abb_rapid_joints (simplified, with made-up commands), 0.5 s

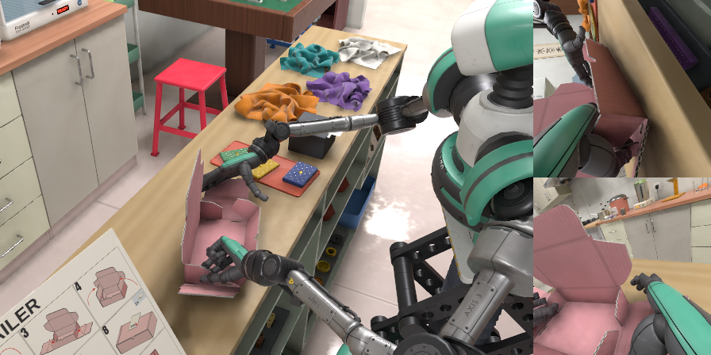R joints 29 42 -32 91 88 -37 19, 556 -119 48, -4 82 -57, 100 5 0, 96, tips 15 -36 106, 21 130 107, 4 130 108, -13 131 104, -31 125 83. L joints 48 50 -69 104 20 -24 -24, 572 107 26, 81 11 -58, -13 99 0, 0, tips 14 -38 123, 23 -50 125, 7 -50 124, -10 -43 56, -22 -42 51. Torso joints 251. Base. Camera 410 885 873, 5 -80 -59, -99 -10 5
T_ROB_R: MoveAbsJ [28.9,42.2,-32.3,90.7,87.9,-37.1,19.3], v10, fine, tool0;
T_ROB_R: g_MoveTo 96.0;
T_ROB_R: Set_thumb [14.9,-36.3,106.5];
T_ROB_R: Set_index [21.2,130.1,107.1];
T_ROB_R: Set_middle [4.2,130.2,108.0];
T_ROB_R: Set_ring [-12.7,130.9,104.3];
T_ROB_R: Set_little [-30.7,125.3,83.1];
T_ROB_L: MoveAbsJ [48.3,49.7,-68.5,104.2,19.6,-24.0,-24.5], v10, fine, tool0;
T_ROB_L: g_MoveTo 0.0;
T_ROB_L: Set_thumb [14.1,-38.1,123.1];
T_ROB_L: Set_index [23.2,-49.6,125.3];
T_ROB_L: Set_middle [6.8,-50.5,123.7];
T_ROB_L: Set_ring [-10.1,-43.2,55.8];
T_ROB_L: Set_little [-22.1,-41.5,50.5];
Set_torso [251.1];
Set_base [0.0,0.0,0.0];

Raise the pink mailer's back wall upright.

T_ROB_R: MoveAbsJ [29.9,39.0,-34.9,89.8,83.5,-35.3,22.2], v60, fine, tool0;
T_ROB_R: Set_thumb [14.9,-33.3,108.5];
T_ROB_R: Set_index [21.2,126.1,110.1];
T_ROB_R: Set_middle [4.2,127.2,110.0];
T_ROB_R: Set_ring [-12.7,127.9,107.3];
T_ROB_R: Set_little [-29.7,122.2,86.1];
T_ROB_L: MoveAbsJ [48.5,49.5,-69.1,103.4,20.1,-23.9,-24.7], v10, fine, tool0;
T_ROB_L: Set_thumb [25.6,-70.1,106.1];
T_ROB_L: Set_index [17.4,-28.3,114.1];
T_ROB_L: Set_middle [5.4,-41.7,119.0];
T_ROB_L: Set_ring [-10.2,-43.4,55.7];
T_ROB_L: Set_little [-21.8,-41.5,50.4];
